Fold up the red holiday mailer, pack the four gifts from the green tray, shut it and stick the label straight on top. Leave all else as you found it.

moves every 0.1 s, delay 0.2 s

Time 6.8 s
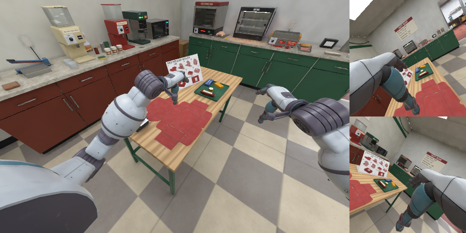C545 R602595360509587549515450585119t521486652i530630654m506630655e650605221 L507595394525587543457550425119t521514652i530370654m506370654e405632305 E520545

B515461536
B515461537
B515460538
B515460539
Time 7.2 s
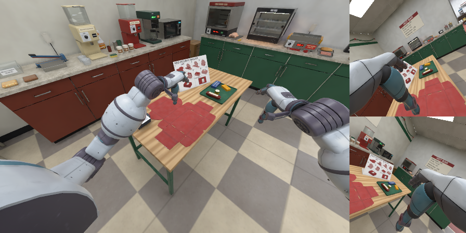C545 R602595360509587549515450585119t521486652i530630654m506630655e650605221 L507594394525587543457550425119t521514652i530370654m506370654e405632306 E520545

B516459539
B516458539
B516457540
B516457541
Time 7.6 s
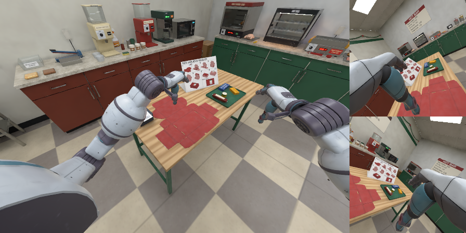C545 R602594360509587549515450585119t521486652i530630654m506630655e651605221 L507595394525587543457550425119t521514652i530370654m506370654e405632305 E520545

B517457541
B517457541
B517456541
B517456542
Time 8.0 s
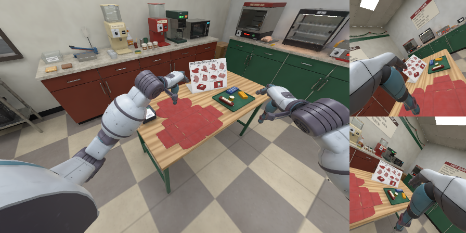C545 R602595360509587549515450585119t521486652i530630654m506630655e651605221 L507595394525587543457550425119t521514652i530370654m506370654e405632305 E520545

B517456542
B517456542
B517456541
B517456542
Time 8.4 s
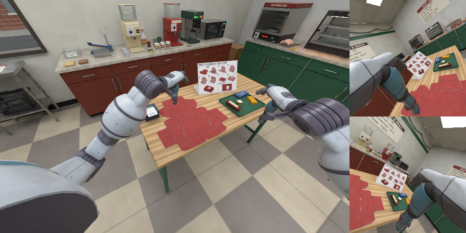C545 R602595360509587549515450585119t521486652i530630654m506630655e651605221 L507595394525587543457550425119t521514652i530370654m506370654e405632305 E520545

B517456542
B517456542
B517456541
B516456541
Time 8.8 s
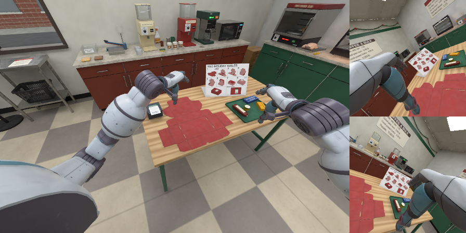C545 R602595360509587549515450585119t521486652i530630654m506630655e651605221 L507595394525587543457550425119t521514652i530370654m506370654e405632305 E520545

B516456541
B516457541
B517458540
B516459539
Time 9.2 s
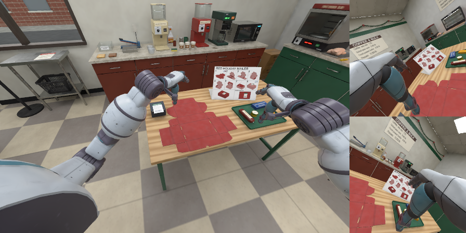C545 R602595360509587549515450585119t521486652i530630654m506630655e651605221 L507595394525587543457550425119t521514652i530370654m506370654e405632305 E520545

B516459539
B515459539
B515460538
B515461537
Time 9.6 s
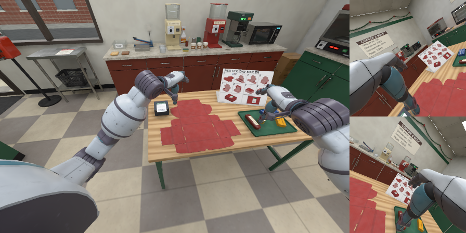C545 R602595360509587549515450585119t521486652i530630654m506630655e651605221 L507595394525587543457550425119t521514652i530370654m506370654e405632305 E520545

B515462536
B514462535
B514463534
B513464534
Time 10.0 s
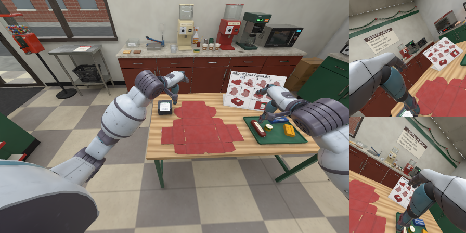C545 R602595360509587549515450585119t521486652i530630654m506630655e650605221 L507595394525587543457550425119t521514652i530370654m506370654e405632305 E520545

B513465533
B512466532
B512468530
B512469530
